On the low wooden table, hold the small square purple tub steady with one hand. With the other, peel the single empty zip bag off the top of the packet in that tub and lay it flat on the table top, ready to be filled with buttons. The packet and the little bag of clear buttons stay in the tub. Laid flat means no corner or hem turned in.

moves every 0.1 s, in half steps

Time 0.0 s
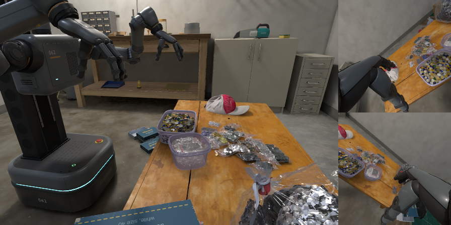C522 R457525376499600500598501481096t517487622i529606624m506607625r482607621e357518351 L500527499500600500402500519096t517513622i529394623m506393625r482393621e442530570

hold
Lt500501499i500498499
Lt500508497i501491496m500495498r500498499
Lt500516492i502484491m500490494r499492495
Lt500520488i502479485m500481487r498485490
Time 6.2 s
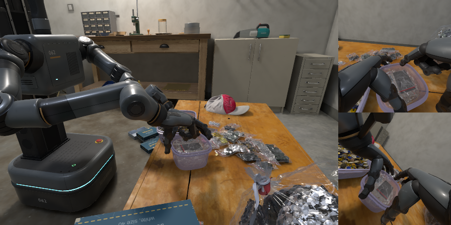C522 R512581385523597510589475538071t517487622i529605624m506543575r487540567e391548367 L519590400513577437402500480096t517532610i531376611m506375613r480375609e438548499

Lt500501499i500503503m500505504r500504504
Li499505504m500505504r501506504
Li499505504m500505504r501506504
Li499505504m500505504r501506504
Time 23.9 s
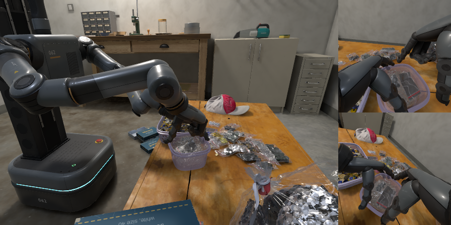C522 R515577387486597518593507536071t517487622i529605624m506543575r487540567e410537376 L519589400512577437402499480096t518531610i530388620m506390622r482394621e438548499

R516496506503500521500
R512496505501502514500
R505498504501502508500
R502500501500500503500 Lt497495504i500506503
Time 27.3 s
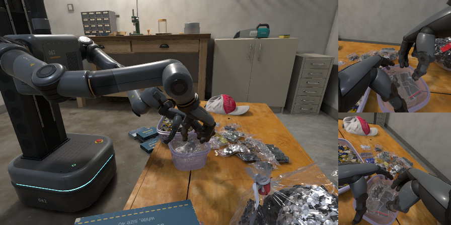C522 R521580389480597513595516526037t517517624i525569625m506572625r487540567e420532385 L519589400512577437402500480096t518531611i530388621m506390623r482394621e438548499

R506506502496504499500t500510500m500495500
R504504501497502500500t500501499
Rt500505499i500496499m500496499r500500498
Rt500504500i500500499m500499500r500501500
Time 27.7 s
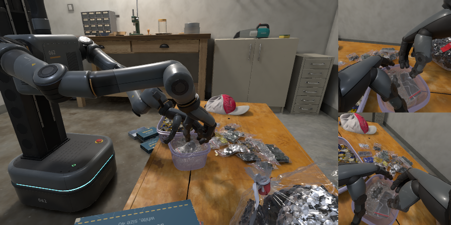C522 R521580389480597512596517524024t517524623i525564624m506565624r487540566e420532386 L519589400512577437402500480096t518531611i530388621m506390623r482394621e438548499

Rt500504500i500498500m500499500r500500499 Lt498495503
Rt500501500i500500501m500499500r500500501
Rt500501500i500501501m500499500
Rt500505499i500499499m500497499r500500499
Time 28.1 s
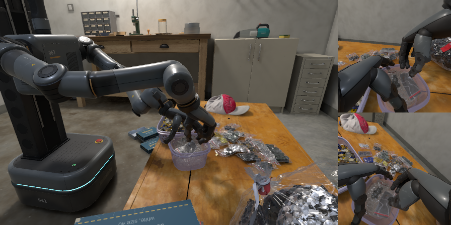C522 R521580389480597512596517524021t517527623i525564625m506564624r487540567e420532386 L519589400512577437402500480096t518531611i530388621m506390623r482394621e438548499

R500502500t500502500i500500499m500499500r500501500
R500510500i500499500r500501500
R498520499t500504499i500498500m500498500r500500499
R498522499t501508498i500495499m500496499r500500497
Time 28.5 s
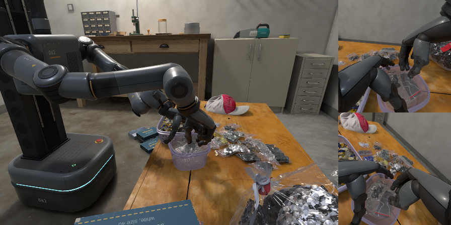C522 R521582389480597512596517524017t517530623i525563625m506563624r487541566e420533386 L519589400512577437402500480096t518531611i530388621m506390623r482394621e438548499

R500518500t500500501i500501500m500501500r500499500
R502514501
R500510500t499495501r500500502
hold
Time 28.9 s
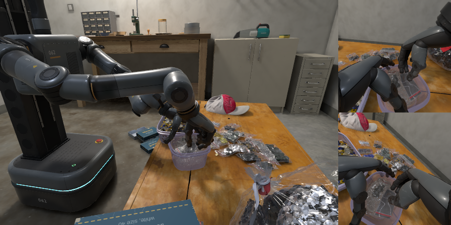C522 R521586389480597512596517524017t517530624i525564624m506564624r487540566e420534387 L519589400512577437402500480096t518531611i530388621m506390623r482394621e438548499

hold
hold
hold
hold
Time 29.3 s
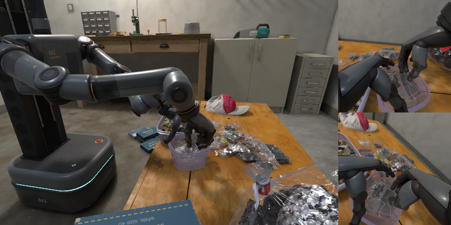C522 R521585389480597512596517524018t517530623i525564624m506564624r487540566e420534387 L519589400512577437402500480096t518531611i530388621m506390623r482394621e438548499

hold
hold
hold
hold
hold
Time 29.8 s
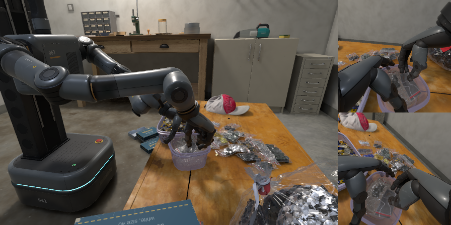C522 R521585389480597512596517524018t517529623i525564624m506564624r487540566e420534387 L519589400512577437402500480096t518531611i530388621m506390623r482394621e438548499

Lt497494503i500504501
R500502500
R500504500
R498508499
hold
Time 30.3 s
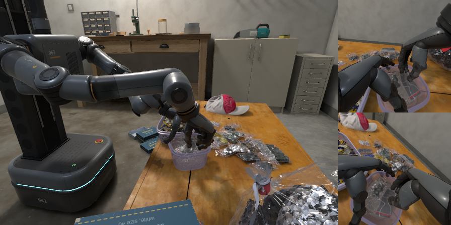C522 R521586389480597512596517524018t517529623i525564624m506564624r487540566e420534387 L519589400512577437402499480096t517531610i530388620m506390623r482394621e438548499

R496504499
R494500498 Li500505502
R494500498
R494496500
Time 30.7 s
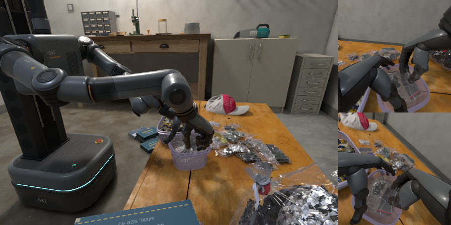C522 R520586388480597512596517524018t517529623i525564624m506564624r487540566e418535385 L519589400512577437402499480096t517531610i530388620m506390623r482394621e438548499

R494492500
R496488499
R496486499
R496486499
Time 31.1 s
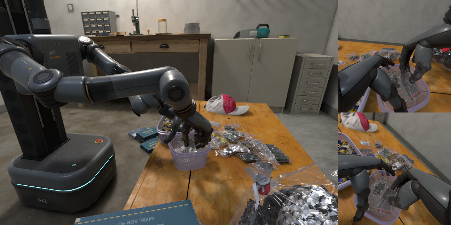C522 R519584388480597512596517524019t517529623i525565625m506564624r487540566e417535383 L519589400512577437402499480096t517531610i530388620m506390623r482394621e438548499

R494486498e493492486
R496490499i500499500
hold
hold
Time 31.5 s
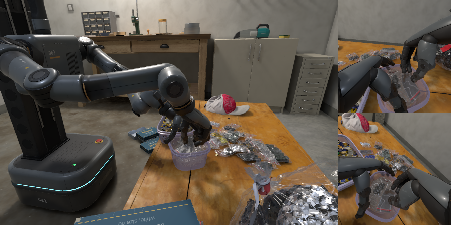C522 R518582388480597512596517524018t517530623i525564625m506564624r487540566e416534381 L519589400512577437402499480096t517531610i530388620m506390623r482394621e438548499

Lt499495503i500505502
hold
hold
hold
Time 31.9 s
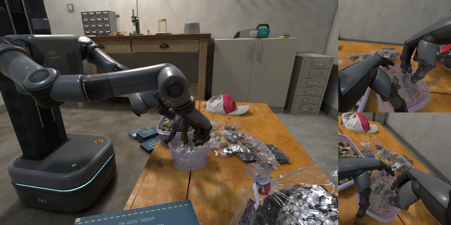C522 R518582388480597512596517524018t517530623i525564625m506564624r487540566e416534381 L519589400512577437402499480096t517531610i530388620m506390623r482394621e438548499

hold
hold
hold
hold
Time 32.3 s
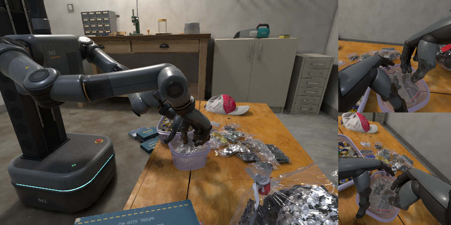C522 R518582388480597512596517524018t517530623i525564625m506564624r487540566e416534382 L519589400512577437402499480096t517531610i530388620m506390623r482394621e438548499

hold
hold
hold
hold
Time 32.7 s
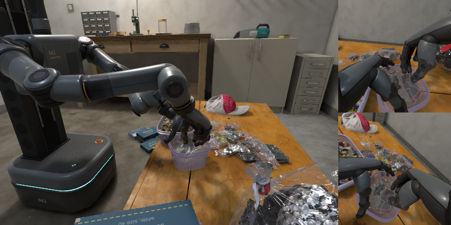C522 R518582388480597512596517524018t517530623i525564625m506564624r487540566e416534382 L519589400512577437402499480096t517531610i530388620m506390623r482394621e438548499

hold
hold
hold
hold
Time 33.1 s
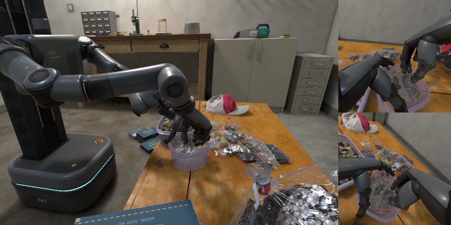C522 R518582388480597512596517524018t517530623i525564625m506564624r487540566e416534382 L519589400512577437402499480096t517531610i530388620m506390623r482394621e438548499

hold
R504502501
R509504502
R509508502
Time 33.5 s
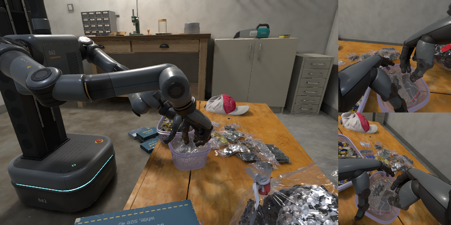C522 R519582388480597512596517524018t517530623i525564625m506564624r487540566e417534383 L519589400512577437402499480096t517531610i530388620m506390623r482394621e438548499

R507512501
R506514500
R504514501
hold
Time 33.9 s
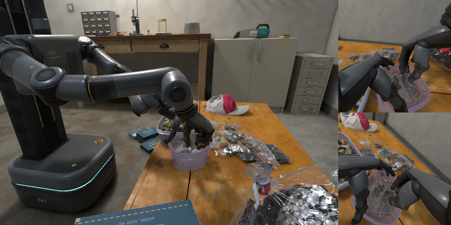C522 R520585388480597512596517524018t517530623i525564625m506564624r487540566e418534385 L519589400512577437402499480096t518531610i530388620m506390623r482394621e438548499

hold
hold
hold
hold
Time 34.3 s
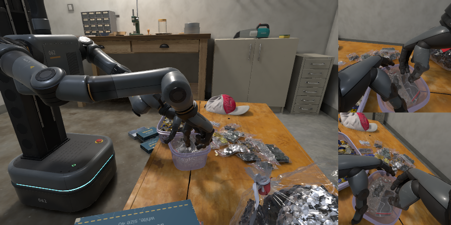C522 R520585388480597512596517524018t517530623i525564625m506564624r487540566e418534385 L519589400512577437402499480096t518531610i530388620m506390623r482394621e438548499

hold
hold
hold
hold
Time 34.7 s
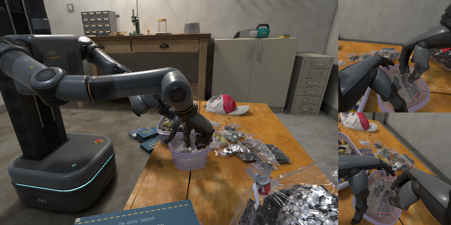C522 R520585388480597512596517524018t517530623i525564625m506564624r487540566e418534385 L519589400512577437402499480096t518531610i530388620m506390623r482394621e438548499

hold
hold
hold
hold
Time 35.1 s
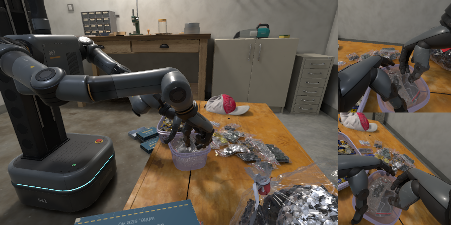C522 R520585388480597512596517524018t517530623i525564625m506564624r487540566e418534385 L519589400512577437402499480096t518531610i530388620m506390623r482394621e438548499

hold
hold
hold
hold
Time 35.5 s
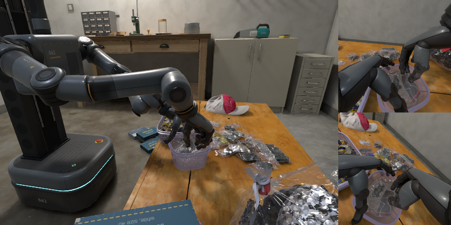C522 R520585388480597512596517524018t517530623i525564625m506564624r487540566e418534385 L519589400512577437402499480096t518531610i530388620m506390623r482394621e438548499

hold
hold
hold
hold
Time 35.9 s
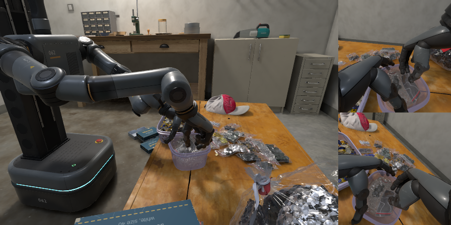C522 R520585388480597512596517524018t517530623i525564625m506564624r487540566e418534385 L519589400512577437402499480096t518531610i530388620m506390623r482394621e438548499

hold
hold
hold
hold
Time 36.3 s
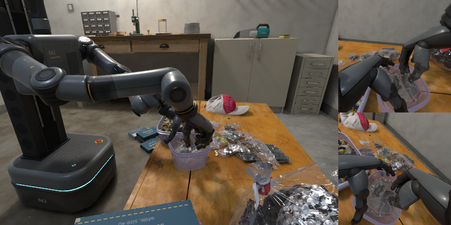C522 R520585388480597512596517524018t517530623i525564625m506564624r487540566e418534385 L519589400512577437402499480096t518531610i530388620m506390623r482394621e438548499

hold
hold
hold
hold
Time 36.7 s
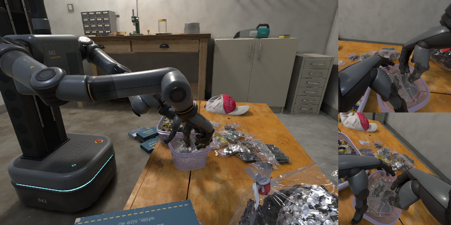C522 R520585388480597512596517524018t517530623i525564625m506564624r487540566e418534385 L519589400512577437402499480096t518531610i530388620m506390623r482394621e438548499

hold
hold
hold
hold
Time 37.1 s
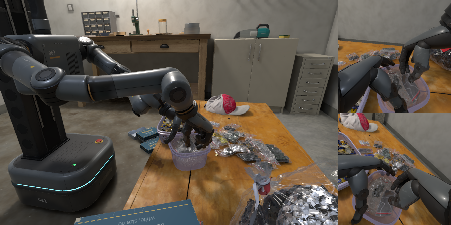C522 R520585388480597512596517524018t517530623i525564625m506564624r487540566e418534385 L519589400512577437402499480096t518531610i530388620m506390623r482394621e438548499

hold
hold
hold
hold
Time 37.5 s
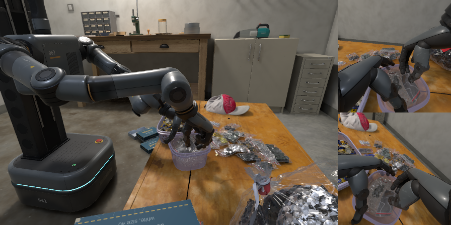C522 R520585388480597512596517524018t517530623i525564625m506564624r487540566e418534385 L519589400512577437402499480096t518531610i530388620m506390623r482394621e438548499

hold
hold
hold
hold
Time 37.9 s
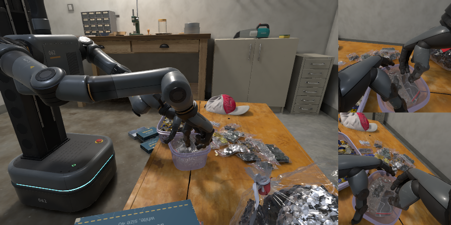C522 R520585388480597512596517524018t517530623i525564625m506564624r487540566e418534385 L519589400512577437402499480096t518531610i530388620m506390623r482394621e438548499

hold
hold
hold
hold
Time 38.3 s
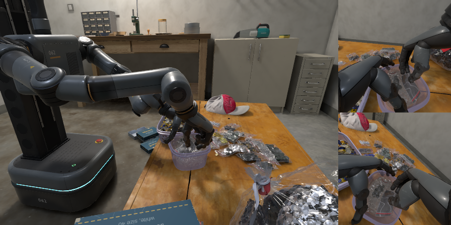C522 R520585388480597512596517524018t517530623i525564625m506564624r487540566e418534385 L519589400512577437402499480096t518531610i530388620m506390623r482394621e438548499

hold
hold
hold
hold
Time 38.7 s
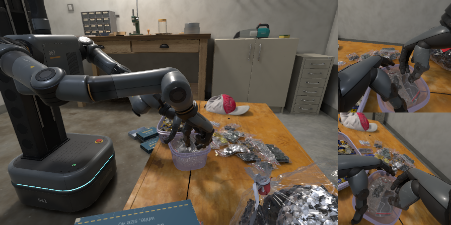C522 R520585388480597512596517524018t517530623i525564625m506564624r487540566e418534385 L519589400512577437402499480096t518531610i530388620m506390623r482394621e438548499

hold
hold
hold
hold
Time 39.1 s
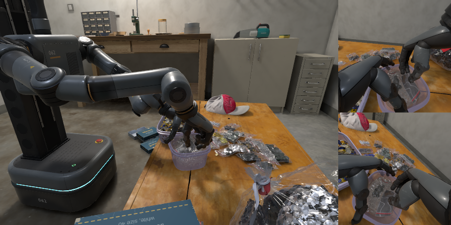C522 R520585388480597512596517524018t517530623i525564625m506564624r487540566e418534385 L519589400512577437402499480096t518531610i530388620m506390623r482394621e438548499

hold
hold
hold
hold
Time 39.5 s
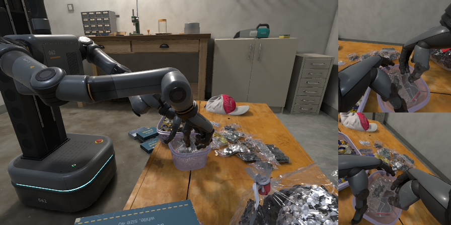C522 R520585388480597512596517524018t517530623i525564625m506564624r487540566e418534385 L519589400512577437402499480096t518531610i530388620m506390623r482394621e438548499

R500502500
R502504501t500502500i500497500m500498500
Rt500504500i500495500m500496500
R500502500m500496500
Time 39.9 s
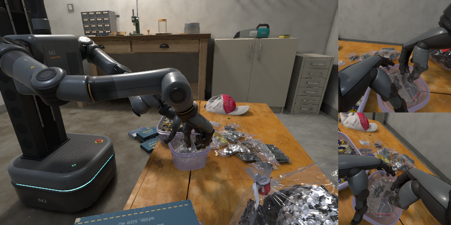C522 R520586389480597512596517524013t517532623i525560625m506561624r487540566e419534385 L519589400512577437402499480096t518531610i530388620m506390623r482394621e438548499

Rt500504500i500495500m500496500
Rt500503500i500495500m500496500
Rt500503500i499495500m500496500
Rt500503500i499494499m500496500
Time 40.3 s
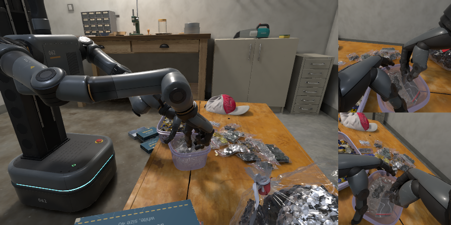C522 R520586388480597512596517524004t517536623i524556625m506557624r487540566e418535385 L519589400512577437402499480096t518531610i530388620m506390623r482394621e438548499

Rt500503500i499494499m500496500
Rt500504500i499494499m500496500
Rm500495500
Rt500504500i500495499m500495500
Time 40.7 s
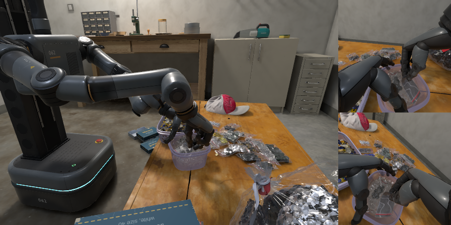C522 R520586388480597512596517524000t517538624i524552625m506552624r487540566e418535385 L519589400512577437402499480096t518531610i530388620m506390623r482394621e438548499

Rt500505500m500495500
Rt500506500
Rt500504499i500497499m500499499
Rt501509497i500494498m500496498r500500499
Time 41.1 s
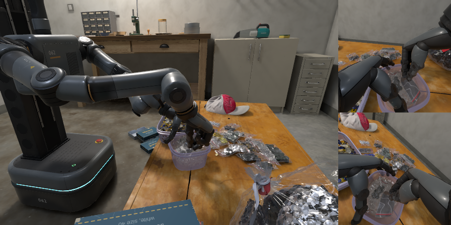C522 R520586388480597512596517524000t516538625i524552625m506550625r487540566e418535385 L519589400512577437402499480096t518531610i530388620m506390623r482394621e438548499

Rt501511496i499493497m500494497r500500497
R500500500i499493498
R503494500r500500497
R504486501r500500497
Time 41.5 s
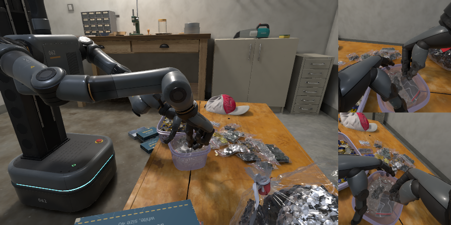C522 R520585388480597512596517524000t516538624i524551625m506550625r487540563e419534385 L519589400512577437402499480096t518531610i530388620m506390623r482394621e438548499

R506474502
R506462500r500500497
R505452497r500500497 Lt498495503i500506502
R502450494
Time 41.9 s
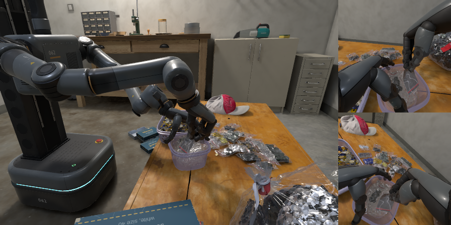C522 R521576388480597512596517524000t516538624i524551625m506550625r487541559e420531385 L519589400512577437402499480096t518531610i530388620m506390623r482394621e438548499

R499456492r500501498
R498466490
R500482494r500502499
hold
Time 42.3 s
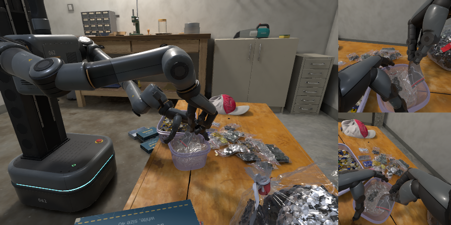C522 R521570387480597512596517524000t516538624i524551625m506550625r487542558e420528384 L519589400512577437402499480096t517531610i530389620m506390623r482394621e438548499

hold
hold
hold
hold
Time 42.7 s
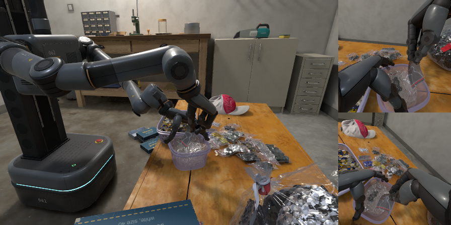C522 R521570387480597512596517524000t516538624i524551625m506550625r486543558e420528384 L519589400512577437402499480096t517531610i530389620m506390623r482394621e438548499

hold
hold
hold
hold
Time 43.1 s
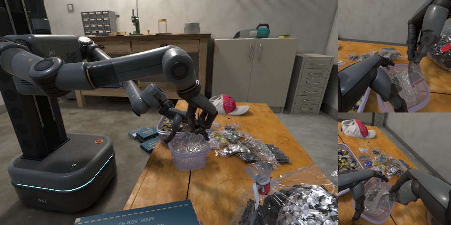C522 R521570387480597512596517524000t516538624i524551625m506550625r486543558e420528384 L519589400512577437402499480096t517531610i530389620m506390623r482394621e438548499

hold
hold
hold
R500498497
R500492484502502491500
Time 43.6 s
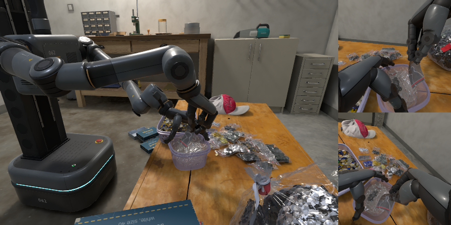C522 R521570386481597512596516524000t516538624i524551625m506550625r486543558e420528384 L519589400512577437402499480096t517531610i530389620m506390623r482394621e438548499

R502486467506504481500
R501488450508506475500
R503490442511508469500
R504496437510508467500
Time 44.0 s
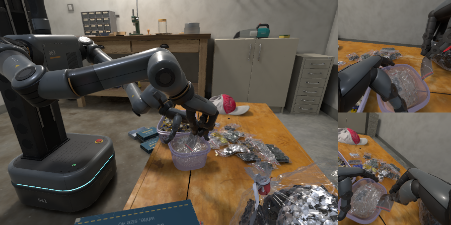C522 R522567376501598518598495519000t516538624i524551625m506550625r486543558e413532377 L519589400512577437402499480096t517531610i530389620m506390623r482394621e438548499

R504504437512508465500
R505512446512508465500
R502518452512508465500
R501524462510508467500e462536486
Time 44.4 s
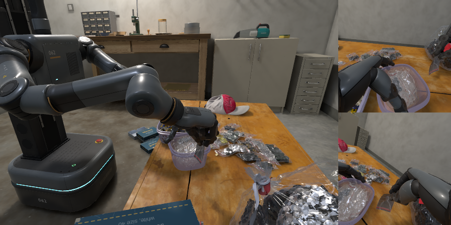C522 R524569365527593526594469512000t516538624i524551625m506549625r486543558e404539371 L519589400512577437402499480096t517531610i530389620m506390623r482394621e438548499

R502530470510508467500
R501532480512508465500
R499536489512508465500
R495538493510508467500
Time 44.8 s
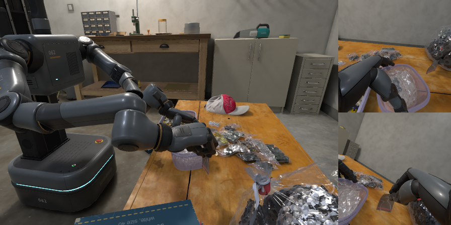C522 R525576361551581531584446504000t516537624i524551625m506549625r486543558e397549371 L519589400512577437402499480096t517531610i530389620m506390623r482394621e438548499

R495538496510508467500
R497538497512508468500
R497538500512508468500
R497536500510508467500
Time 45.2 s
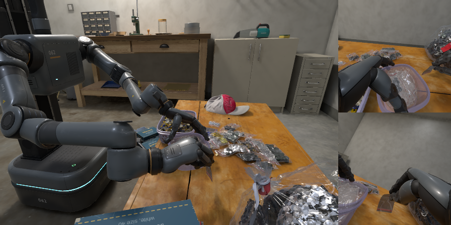C522 R525583361570563533568427493000t516537624i524551625m506549625r486543558e394560378 L519589400512577437402499480096t517531610i530389620m506390623r482394621e438548499

R497534500511508469500
R497526500508506475500
R497518503506504481500
hold
